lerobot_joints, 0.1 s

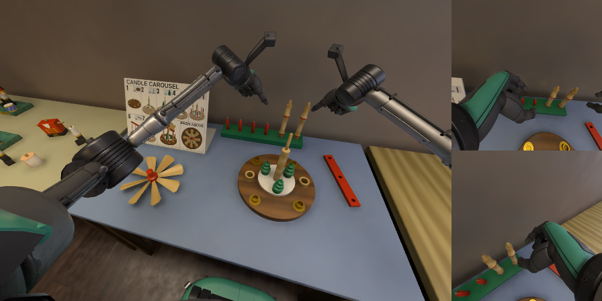R joints 71 35 -60 87 27 -75 108, 690 -160 222, 45 38 -81, 64 -77 -1, 24, tips 15 20 124, 15 74 125, 6 44 74, -10 40 66, -22 39 60. L joints 64 24 -46 88 34 -70 79, 663 39 251, 22 -56 -80, -93 -37 1, 28, tips 15 -17 124, 15 -77 125, 6 -43 74, -10 -40 66, -22 -39 60. Torso joints 265. Base. Head 15 41. Camera 126 21 539, 66 19 -72, 25 -97 -3
{"right_j1.pos": 70.6, "right_j2.pos": 34.6, "right_j3.pos": -59.7, "right_j4.pos": 86.8, "right_j5.pos": 27.1, "right_j6.pos": -74.7, "right_j7.pos": 107.6, "right_grip.pos": 25, "right_thumb_x.pos": 15.1, "right_thumb_y.pos": 19.9, "right_thumb_z.pos": 124.2, "right_index_x.pos": 15.4, "right_index_y.pos": 73.7, "right_index_z.pos": 125.2, "right_middle_x.pos": 6.0, "right_middle_y.pos": 43.6, "right_middle_z.pos": 74.4, "right_ring_x.pos": -10.1, "right_ring_y.pos": 40.1, "right_ring_z.pos": 66.3, "right_little_x.pos": -21.7, "right_little_y.pos": 39.4, "right_little_z.pos": 59.9, "left_j1.pos": 64.4, "left_j2.pos": 23.7, "left_j3.pos": -46.4, "left_j4.pos": 87.6, "left_j5.pos": 34.2, "left_j6.pos": -69.7, "left_j7.pos": 78.7, "left_grip.pos": 29, "left_thumb_x.pos": 14.8, "left_thumb_y.pos": -16.8, "left_thumb_z.pos": 124.0, "left_index_x.pos": 14.9, "left_index_y.pos": -76.6, "left_index_z.pos": 125.3, "left_middle_x.pos": 6.5, "left_middle_y.pos": -43.3, "left_middle_z.pos": 74.0, "left_ring_x.pos": -9.8, "left_ring_y.pos": -40.3, "left_ring_z.pos": 65.8, "left_little_x.pos": -21.5, "left_little_y.pos": -39.3, "left_little_z.pos": 59.7, "t1.pos": 264.9, "forward.pos": 0.0, "left.pos": 0.0, "turn_left.pos": 0.0, "pan.pos": 14.6, "tilt.pos": 40.7}

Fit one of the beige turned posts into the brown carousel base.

{"right_j1.pos": 70.8, "right_j2.pos": 30.6, "right_j3.pos": -60.7, "right_j4.pos": 80.5, "right_j5.pos": 24.8, "right_j6.pos": -72.5, "right_j7.pos": 107.8, "right_grip.pos": 25, "right_thumb_x.pos": 15.3, "right_thumb_y.pos": 19.6, "right_thumb_z.pos": 124.2, "right_index_x.pos": 15.4, "right_index_y.pos": 73.9, "right_index_z.pos": 125.2, "right_middle_x.pos": 6.0, "right_middle_y.pos": 43.6, "right_middle_z.pos": 74.5, "right_ring_x.pos": -10.1, "right_ring_y.pos": 40.2, "right_ring_z.pos": 66.7, "right_little_x.pos": -21.5, "right_little_y.pos": 39.4, "right_little_z.pos": 59.9, "left_j1.pos": 64.4, "left_j2.pos": 23.7, "left_j3.pos": -46.4, "left_j4.pos": 87.6, "left_j5.pos": 34.3, "left_j6.pos": -69.7, "left_j7.pos": 78.7, "left_grip.pos": 30, "left_thumb_x.pos": 14.7, "left_thumb_y.pos": -16.9, "left_thumb_z.pos": 124.0, "left_index_x.pos": 14.6, "left_index_y.pos": -77.5, "left_index_z.pos": 125.8, "left_middle_x.pos": 6.5, "left_middle_y.pos": -43.3, "left_middle_z.pos": 74.1, "left_ring_x.pos": -9.8, "left_ring_y.pos": -40.3, "left_ring_z.pos": 65.5, "left_little_x.pos": -21.3, "left_little_y.pos": -39.3, "left_little_z.pos": 59.7, "t1.pos": 264.8, "forward.pos": 0.0, "left.pos": -0.2, "turn_left.pos": 0.0, "pan.pos": 14.7, "tilt.pos": 40.6}
